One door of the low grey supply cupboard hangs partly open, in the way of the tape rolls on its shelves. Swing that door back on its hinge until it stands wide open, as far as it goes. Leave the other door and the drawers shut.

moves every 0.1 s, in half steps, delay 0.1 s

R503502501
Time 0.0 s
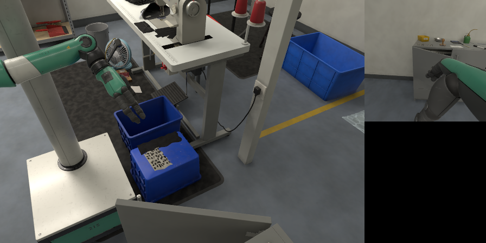C544 R459653432552585499525484405119t521486652i530630654m506630655

R504498488501504502500
R504492469502510503500
R506482445503518505500
R509476424502524508500
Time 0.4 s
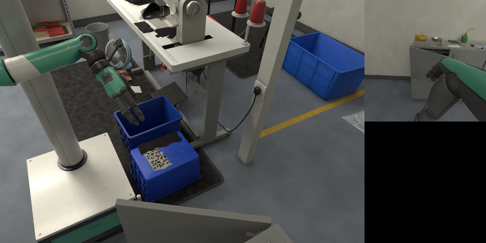C544 R460650425550586497518486403119t521486652i530630654m506630655

R511470411504526510500
R512470406504526510500
R515470402502526508500
R515472399500526507500
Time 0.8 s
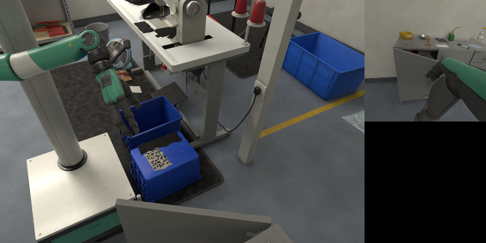C544 R462643404543590492501491400119t521486652i530630654m506630655

R517474398500524507500
R520478399501522506500
R521486398500522504500
R521492398499520503500
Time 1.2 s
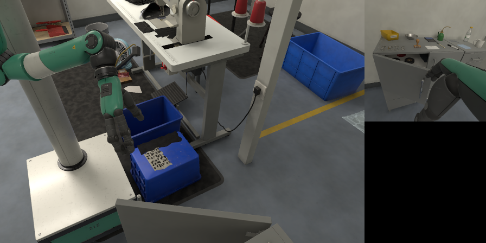C544 R465638381538592487484493401119t521486652i530630654m506630655

R524500398498516501500
R527508399498514501500
R531522401497514499500
R533536405498512497500
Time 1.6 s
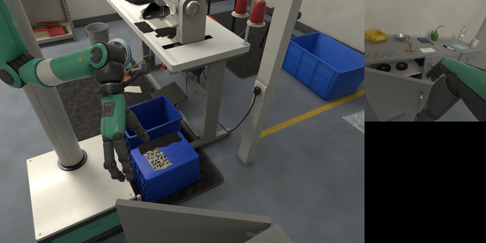C544 R470640358536592484474493404119t521486652i530630654m506630655

R536552414498508497500
R538566425498506497500
R536574440
R530576458496502498500
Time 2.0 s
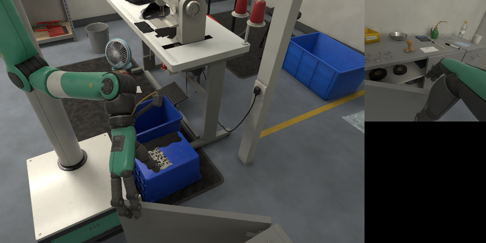C544 R478652341537591483470494405119t521486652i530630654m506630655

R525564473
R518548484
R510530494
R504514500
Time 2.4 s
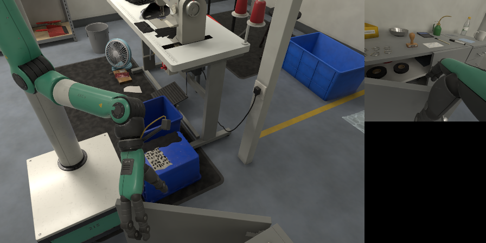C544 R481663336537591481469493405119t521486652i530630654m506630655

hold
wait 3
R504504502
R506506501
hold
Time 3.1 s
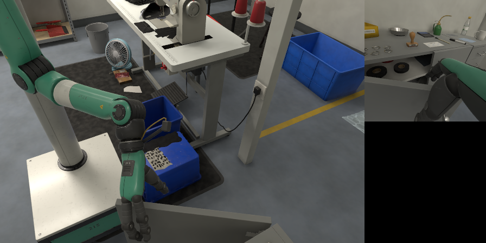C544 R482663337538591481469493405119t521486652i530630654m506630655

hold
R502502503
R501502516
R499502533502500499500
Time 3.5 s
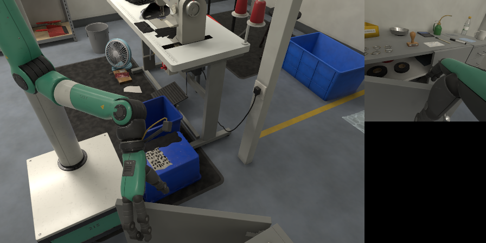C544 R482663338538591481469493405119t521486652i530630654m506630655

R500502545503498501500
R500504554501496502500
R505502570501496502500
R509504586501494502500
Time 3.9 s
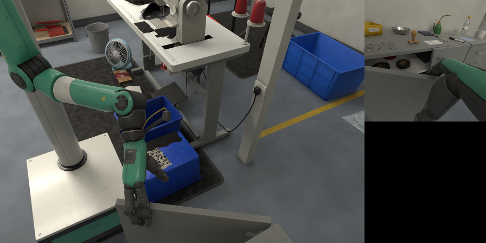C544 R482663350538591482471494405119t521486652i530631653m506630655

R515502597501494502500
R519502599501492502500
R528502598503492501500
R533504599503492501500
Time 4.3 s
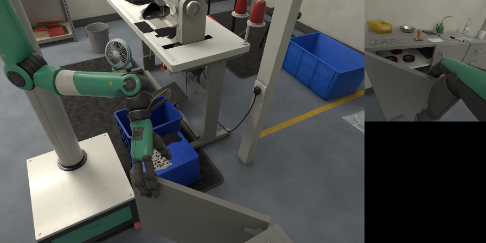C544 R486662372538591484476493403119t521486652i530630653m506630655

R541504597503490501500
R548504593504490500500
R554502587504490500500
R558502582503492501500
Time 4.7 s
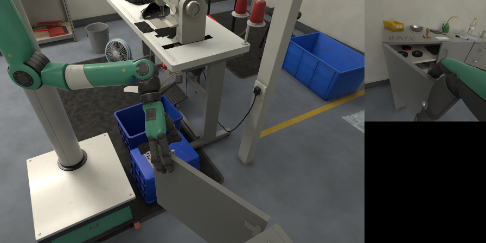C544 R495662392539591488482494402119t521486652i530630653m506630655

R561504575503492501500
R563504567502492499500
R562502558502492499500
R560504552502492499500
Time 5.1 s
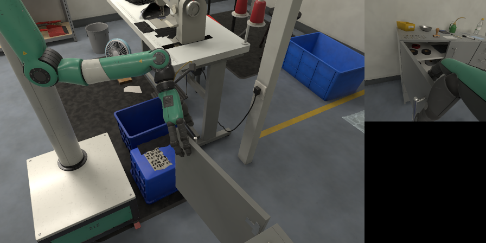C544 R508662407540591490487494401119t521486652i530630653m506630655

R558504544502492499500
R556504538501494497500
R553504533499494498500
R548504529499496498500
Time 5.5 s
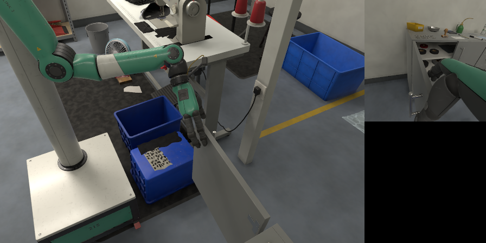C544 R520662416541591491492494401119t521486652i530630653m506630655

R545504524499496498500
R540504520499496498500
R534504514
R531502512
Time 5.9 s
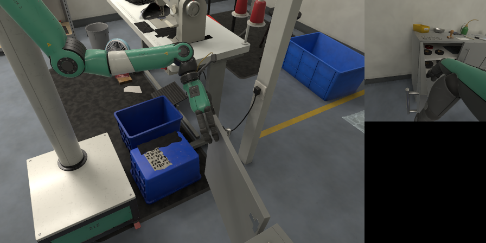C544 R529663420542590491494493400119t521486652i530630653m506630655

R527502509502498499500
R523502507
R517504504
R517504504
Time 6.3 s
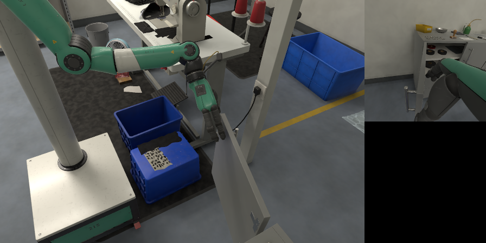C544 R534662422543590492495494400119t521486652i530630653m506630655

R515504505499500498500
R515504505
hold
Ri503498501
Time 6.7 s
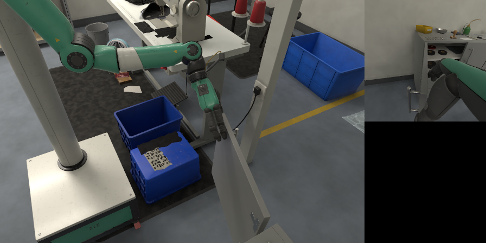C544 R535662422543590491493493400119t521486652i527631653m506630655

Ri504498501
Ri505497501
R504502502
R488494500501494502500i506497501
R470482497501488502500
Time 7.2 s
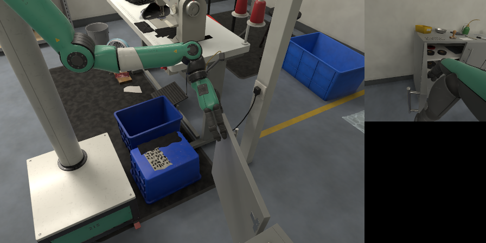C544 R534662422543590492494494400119t521486652i530626655m506630655

R451464493497480502500
R439450488493476504500i500505498
R436436488493476504500i498507498
R441428487493478504500
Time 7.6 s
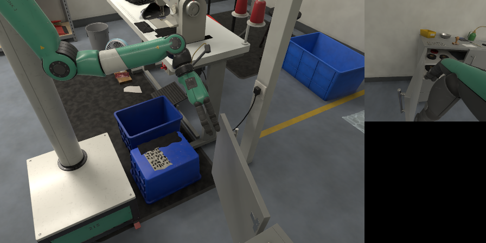C544 R521650420542591496510490401119t521486652i532624655m506630655

R449430489495484503500i498506498
R457436491498490504500
R469452496499494503500
R482470497
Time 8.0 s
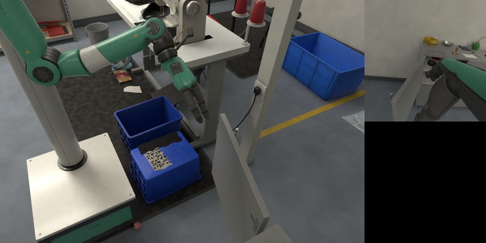C544 R511636418541591498520489403119t521486652i530629654m506630655

R492486498
hold
hold
hold
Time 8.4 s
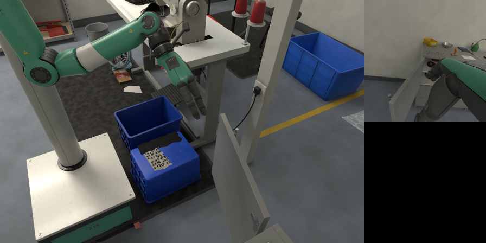C544 R510634418541591498520489403119t521486652i530629654m506630655

hold
hold
hold
hold
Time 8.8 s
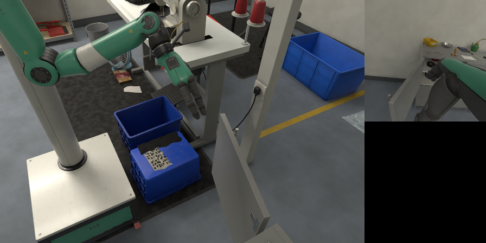C544 R510634418541591497520489403119t521486652i530629654m506630655

hold
hold
hold
hold
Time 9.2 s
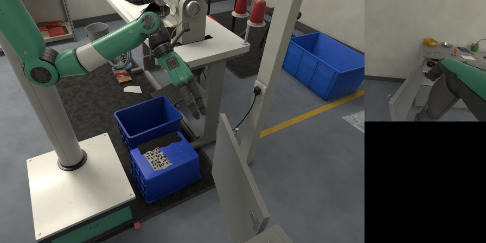C544 R510634418541591497520489403119t521486652i530629654m506630655

done
